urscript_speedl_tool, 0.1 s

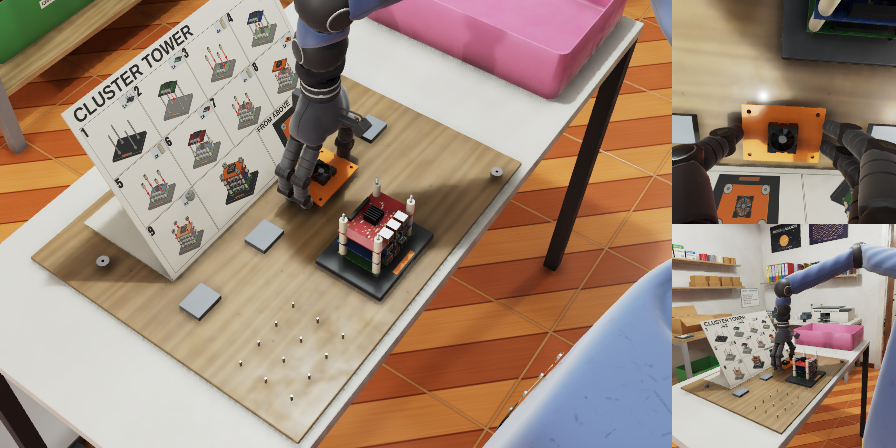R -25 1057 947, -1 100 -2, -59 -2 -81, 100, tips 0 -64 176, 15 59 178, -15 59 178. Camera 1088, 0 78 62, 100 0 0

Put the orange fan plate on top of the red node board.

speedl(in_tool([0.025, 0.019, -0.092, 0.00, 0.00, 0.00]), a=5)
rq_move(113)
set_thumb([0.000, 0.000, 0.000])
set_index([0.000, 0.000, 0.000])
set_middle([0.000, 0.000, 0.000])
